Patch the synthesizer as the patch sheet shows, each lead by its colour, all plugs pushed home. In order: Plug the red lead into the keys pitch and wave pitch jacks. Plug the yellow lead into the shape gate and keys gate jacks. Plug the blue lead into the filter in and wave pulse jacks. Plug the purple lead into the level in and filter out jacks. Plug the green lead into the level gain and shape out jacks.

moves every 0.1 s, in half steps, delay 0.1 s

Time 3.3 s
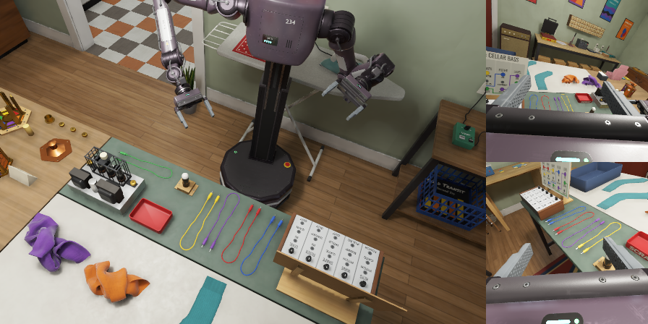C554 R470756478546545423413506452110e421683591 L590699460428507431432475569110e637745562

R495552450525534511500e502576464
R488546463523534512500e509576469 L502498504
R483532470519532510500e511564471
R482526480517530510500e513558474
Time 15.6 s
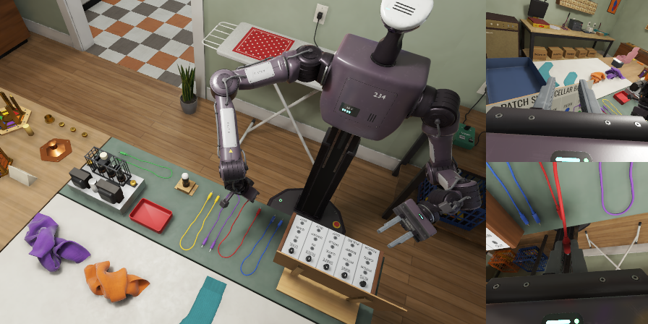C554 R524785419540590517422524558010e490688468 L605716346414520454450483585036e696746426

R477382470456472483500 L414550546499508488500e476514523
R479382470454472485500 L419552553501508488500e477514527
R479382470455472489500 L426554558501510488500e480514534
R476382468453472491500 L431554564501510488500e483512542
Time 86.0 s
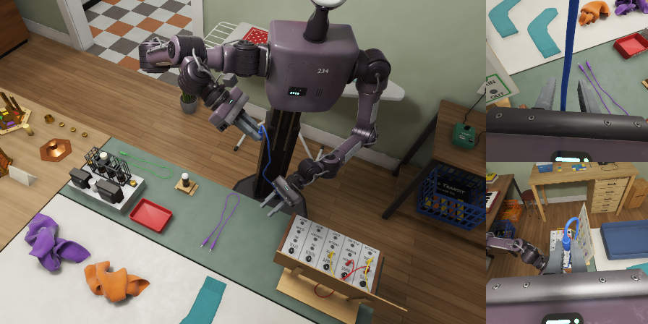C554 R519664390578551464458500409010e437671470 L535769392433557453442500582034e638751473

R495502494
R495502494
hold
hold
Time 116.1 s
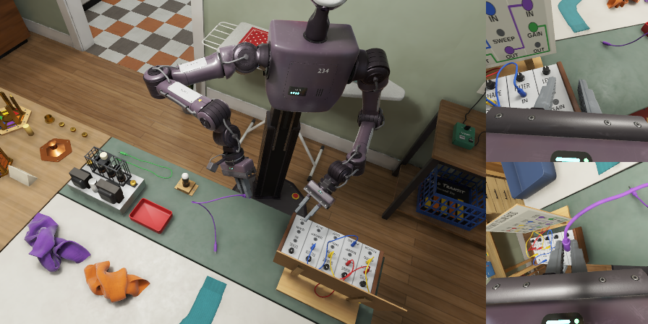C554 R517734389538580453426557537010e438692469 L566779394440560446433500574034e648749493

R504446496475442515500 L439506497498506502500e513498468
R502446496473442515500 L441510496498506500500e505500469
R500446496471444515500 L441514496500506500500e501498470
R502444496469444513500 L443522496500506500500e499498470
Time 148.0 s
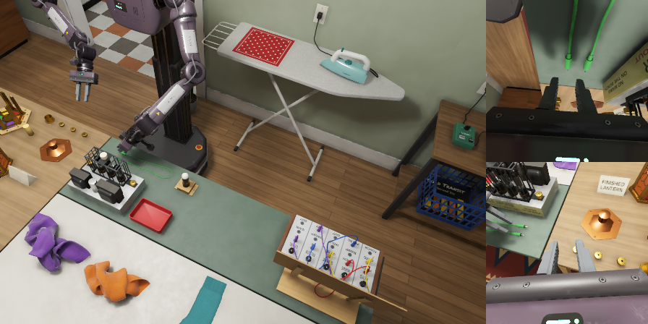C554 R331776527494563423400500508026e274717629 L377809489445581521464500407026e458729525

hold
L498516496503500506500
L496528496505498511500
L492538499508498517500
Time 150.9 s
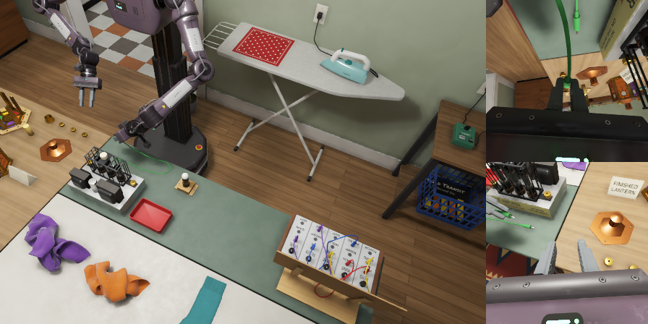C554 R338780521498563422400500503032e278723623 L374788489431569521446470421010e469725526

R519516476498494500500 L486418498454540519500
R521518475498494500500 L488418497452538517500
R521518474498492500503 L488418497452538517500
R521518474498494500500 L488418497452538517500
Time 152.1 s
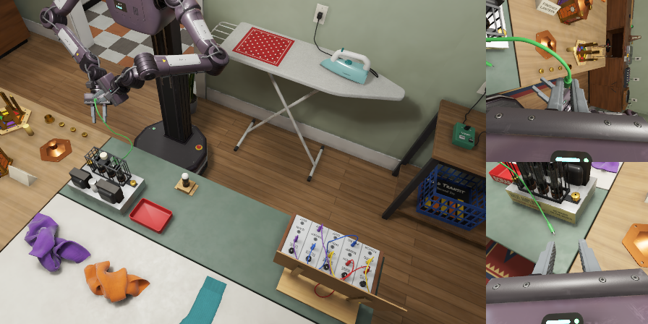C554 R354790506510560420401500488035e288732609 L368730489420560508451429551010e481706521

R518516480498496498500 L495416494445534510500
R518516480498494498500 L495416494445532510500
R516516480498494500500 L495416494445530510500
R512512485 L496418496447530508500
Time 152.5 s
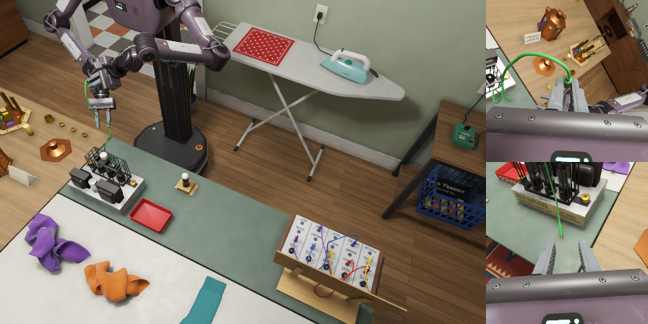C554 R358793502513558420401500484035e292734605 L368711488417556503473456586010e482699519

R511510487500498500500 L496422496449528508500
R507510489500498500500 L493432495454524507500
R505508491500498500500 L493448495464520504500
R503508492500498500500 L496464496476514503500
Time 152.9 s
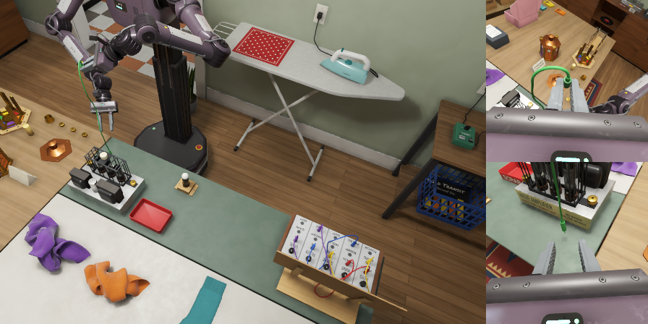C554 R361794500514558420401500483035e294735603 L368694488415553500494490599010e481694516

R503508492 L496480496486508504500
R503506494 L496492496
R500504498500498500500 L496498496498500500500
hold
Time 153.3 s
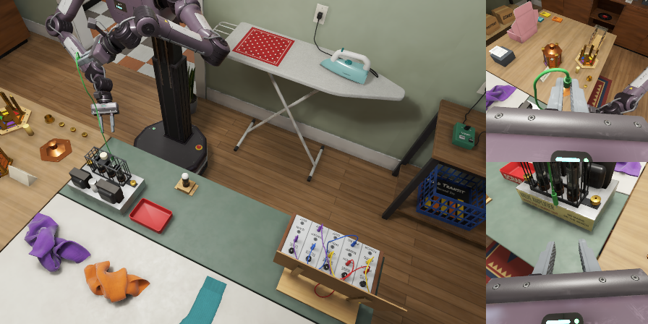C554 R362795498515558420402500482035e294735602 L368690488414552499499500600010e481693516

hold
hold
hold
L496502496
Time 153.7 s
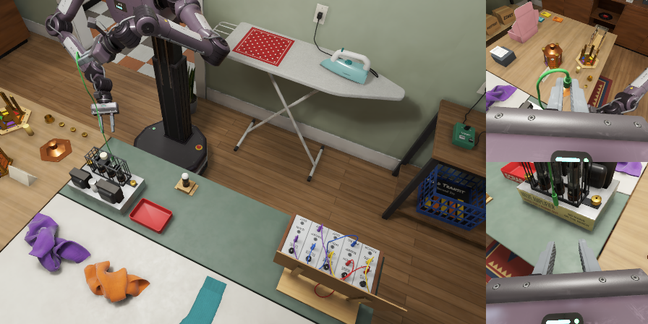C554 R362795499515558420402500481035e294735602 L367690488415552499499500600010e481693516

L494500497
hold
hold
L496502498
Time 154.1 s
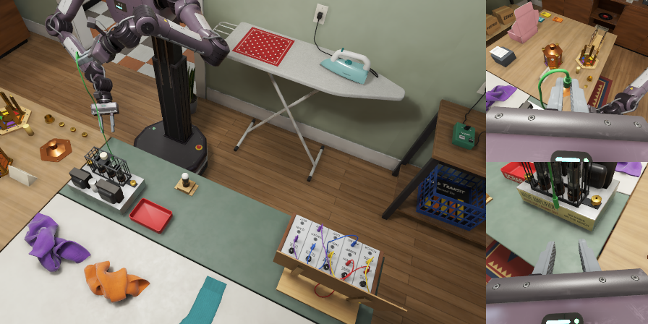C554 R362795499515558420402500481035e294735602 L367690488415552499499500600010e480693516

hold
hold
hold
hold
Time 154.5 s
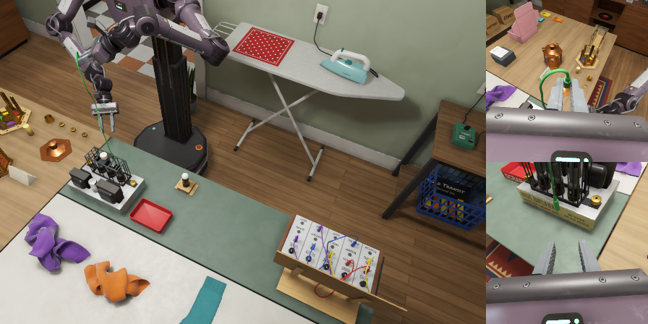C554 R362795499515558420402500481035e294735602 L367690488415552499499500600010e481693516

hold
hold
hold
hold
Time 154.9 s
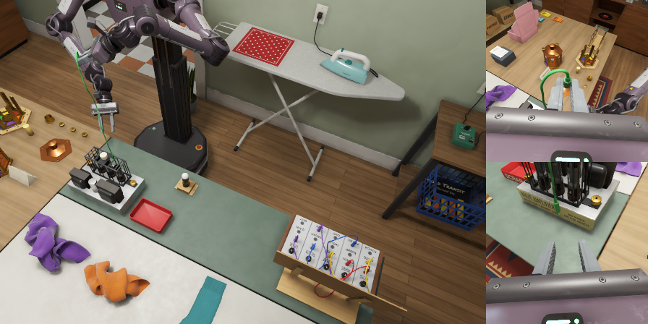C554 R362795499515558420402500481035e294735602 L367690488415552499499500600010e481693516

hold
hold
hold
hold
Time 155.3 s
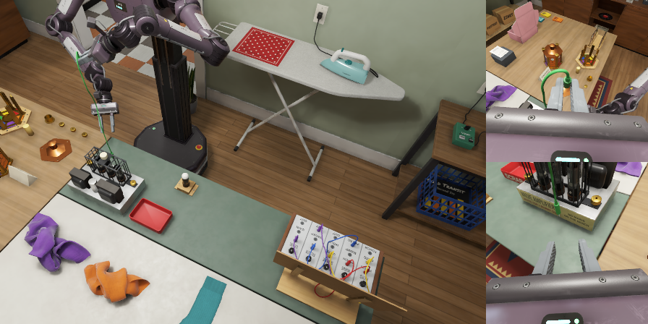C554 R362795499515558420402500481035e294735602 L367690488415552499499500600010e481693516

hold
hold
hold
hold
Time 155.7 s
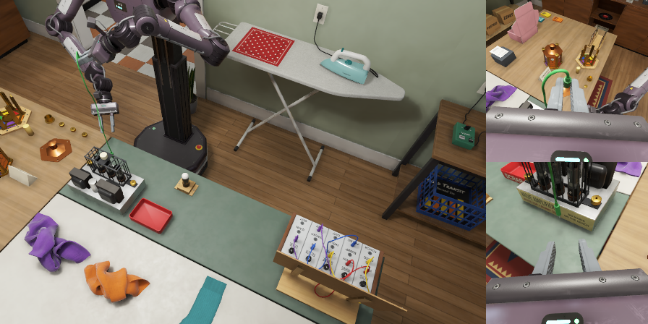C554 R362795499515558420402500481035e294735602 L367690488415552499499500600010e481693516

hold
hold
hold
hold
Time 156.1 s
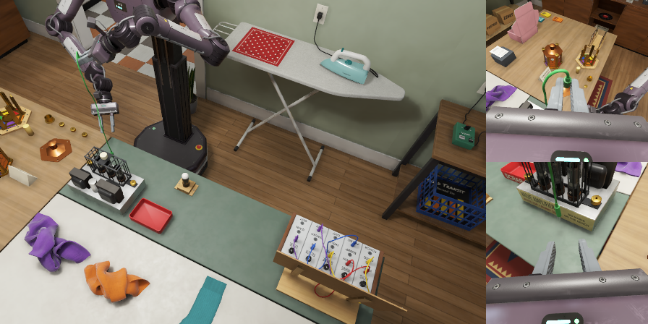C554 R362795499515558420402500481035e294735602 L367690488415552499499500600010e481693516

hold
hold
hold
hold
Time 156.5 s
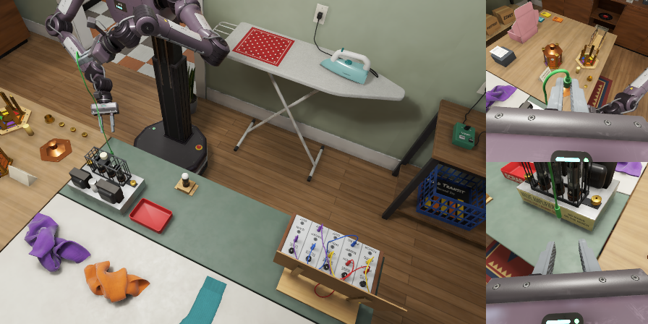C554 R362795499515558420402500481035e294735602 L367690488415552499499500600010e481693516

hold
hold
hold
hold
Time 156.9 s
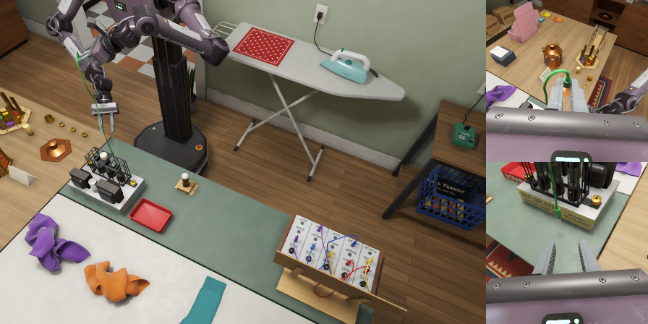C554 R362795499515558420402500481035e294735602 L367690488415552499499500600010e481693516

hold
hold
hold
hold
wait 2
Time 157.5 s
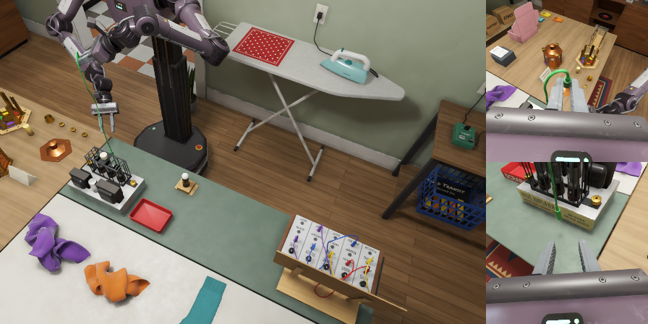C554 R362795499515558420402500481035e294735602 L367690488415552499499500600010e481693516

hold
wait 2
R504508483504500500500
R511514469508500501500
R519522450514500502500
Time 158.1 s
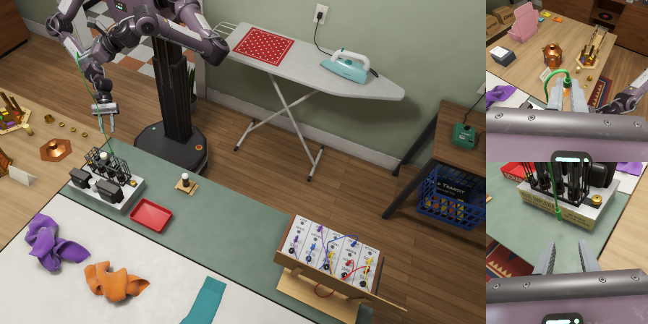C554 R363796497515560421402500481035e297736599 L367690488415552499499500600010e481693516

R525530435518500502500
R525528431516502502500
R519522439512502503500
R513516450508500501500
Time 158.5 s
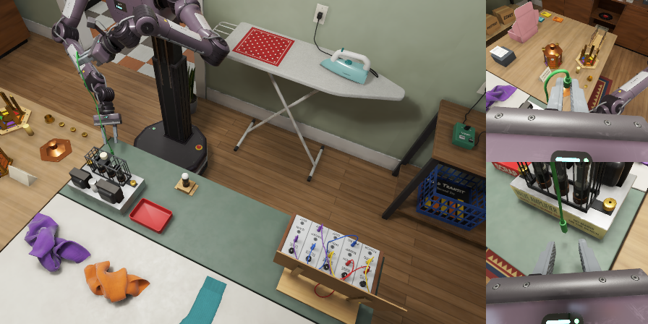C554 R369801483513569428402500482035e309736587 L367690488415552499499500600010e480693516

R505512457
R502508468
R502506478
hold
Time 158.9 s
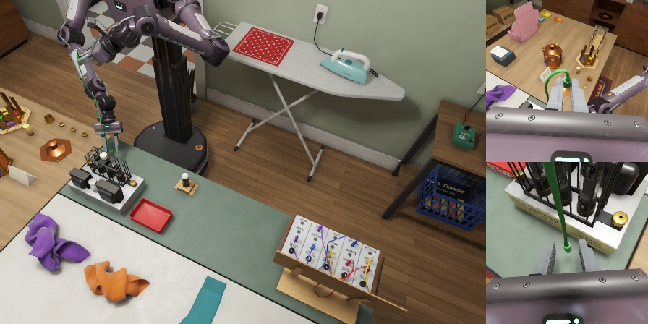C554 R371803475513571430402500482035e315735581 L367690488415552499499500600010e480693516

hold
hold
R498504496500500500465
R498504496
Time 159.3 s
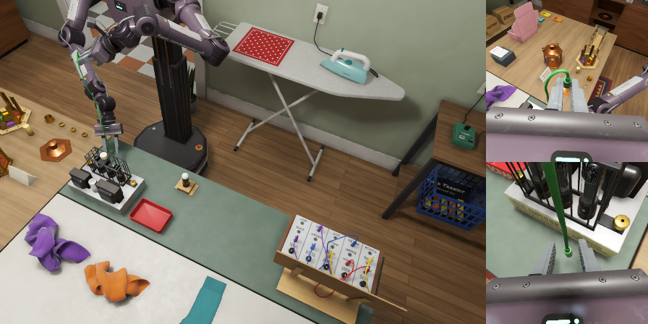C554 R371803475513570430402500482035e315735581 L367690488415552499499500600010e480693516

hold
hold
hold
hold
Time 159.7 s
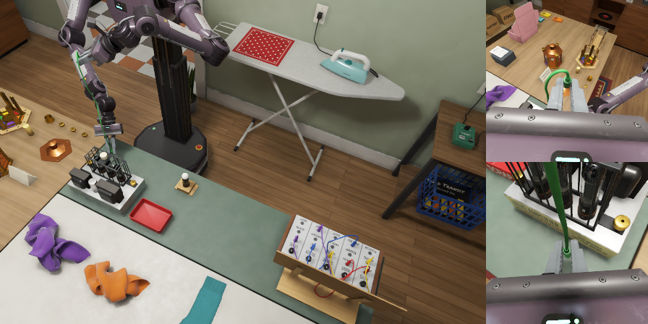C554 R371803474513570430402500482011e315735581 L367690488415552499499500600010e480693516

hold
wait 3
R498494498 L502516500
R498480498 L506530503500498498500
R498458496 L511538507502496498500
